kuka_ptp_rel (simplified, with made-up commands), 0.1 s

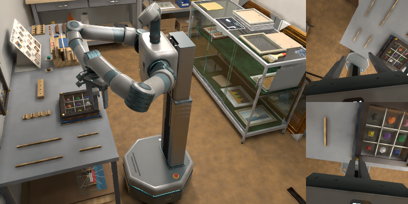R joints 104 8 -107 117 95 -71 105, 438 47 79, 0 0 -100, 1 -100 0, 12. L joints 129 55 -104 127 118 -91 110, 435 267 283, 0 0 -100, 64 -77 0, 90. Torso joints 721. Base. Camera 503 1409 1190, -24 -74 -63, -96 29 2

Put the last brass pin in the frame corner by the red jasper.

R: PTP_REL {A1 0.09, A2 0.07, A3 0.10, A4 0.11, A5 0.05, A6 -0.01, A7 0.03}
R: GRIP(26.8)
L: PTP_REL {A1 0.03, A2 0.01, A3 0.01, A4 0.05, A5 0.02, A6 0.00, A7 0.04}
